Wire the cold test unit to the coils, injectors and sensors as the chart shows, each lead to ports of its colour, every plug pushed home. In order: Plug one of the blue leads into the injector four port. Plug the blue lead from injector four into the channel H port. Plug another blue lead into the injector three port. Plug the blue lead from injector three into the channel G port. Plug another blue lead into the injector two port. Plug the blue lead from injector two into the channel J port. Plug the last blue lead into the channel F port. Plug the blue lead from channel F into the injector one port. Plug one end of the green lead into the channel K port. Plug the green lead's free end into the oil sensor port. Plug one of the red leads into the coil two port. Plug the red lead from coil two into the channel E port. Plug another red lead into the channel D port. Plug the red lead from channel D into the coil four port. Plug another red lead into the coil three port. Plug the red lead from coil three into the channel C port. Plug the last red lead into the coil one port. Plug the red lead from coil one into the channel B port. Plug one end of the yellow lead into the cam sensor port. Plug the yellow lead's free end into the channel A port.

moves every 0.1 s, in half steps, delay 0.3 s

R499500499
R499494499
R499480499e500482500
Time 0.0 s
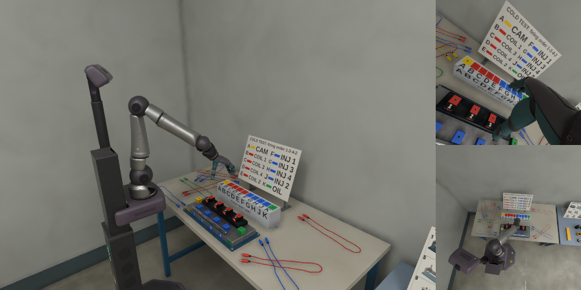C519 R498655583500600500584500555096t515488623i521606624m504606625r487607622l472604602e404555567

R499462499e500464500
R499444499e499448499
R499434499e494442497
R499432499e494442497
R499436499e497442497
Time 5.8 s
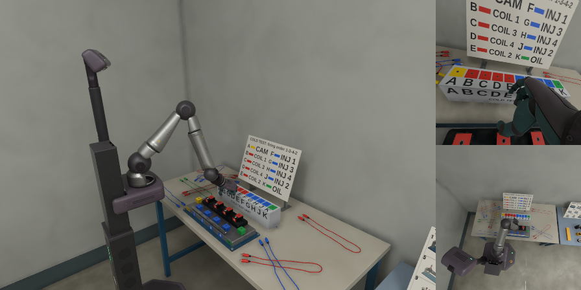C519 R506693600492593537596497528045t514505622i515588622m506544574r490540566l479539560e456566583

hold
hold
hold
R496498499
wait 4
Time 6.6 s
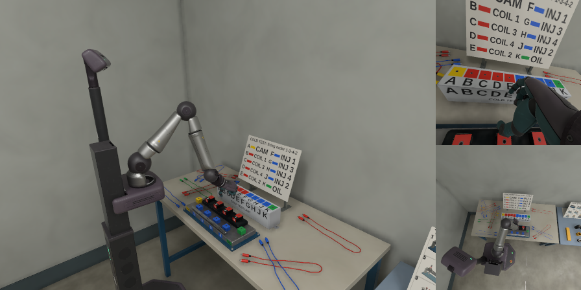C519 R506694600492593537596497528045t514505622i515588622m506544574r490540566l479539560e457566584

B499496500
B497488501
B495478502
B493469503
B491461503
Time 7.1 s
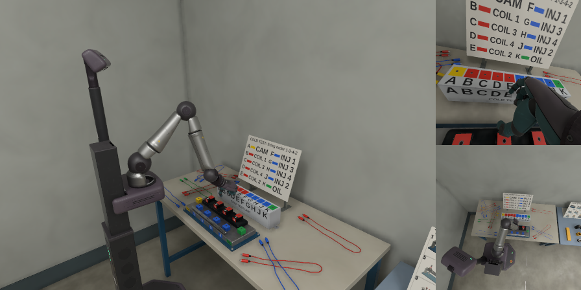C519 R507694599492593537596497528045t514505622i515588622m506544574r490540566l479539560e457566582

B490454504
B489447504
B487441505
B486437505
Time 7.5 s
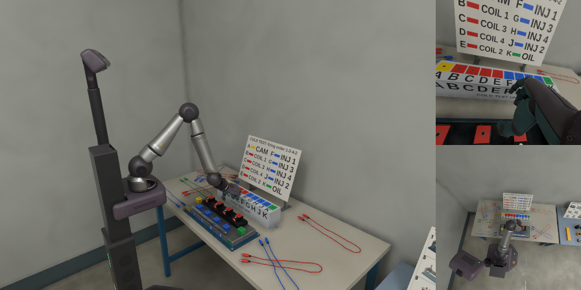C519 R512694584492593537596497529045t514505622i515588622m506544574r490540566l479539560e463566567

B486435506
B486433506
B485433506
B485434505
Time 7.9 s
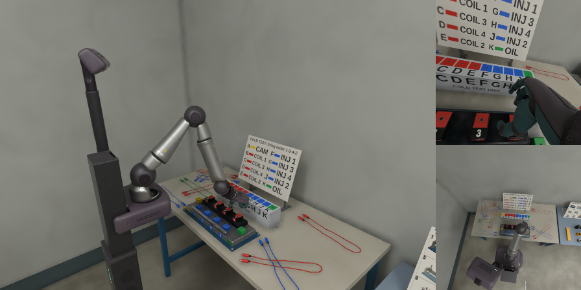C519 R520694563492593537595497530045t514505622i515588622m506544574r490540566l479539560e470566549

B486436505
B487440505
B488445505
B489451504
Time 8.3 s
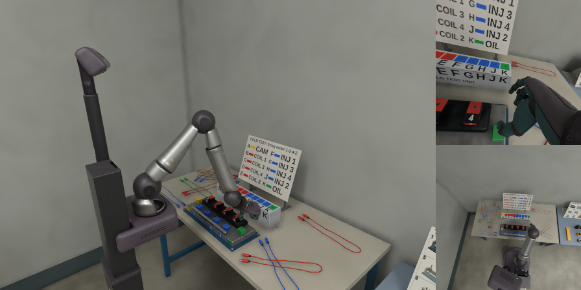C519 R532694535491593537595497532045t514505622i515588622m506544574r490540566l479539560e484566516

B491457503
B492465503
B494474503
B496483502
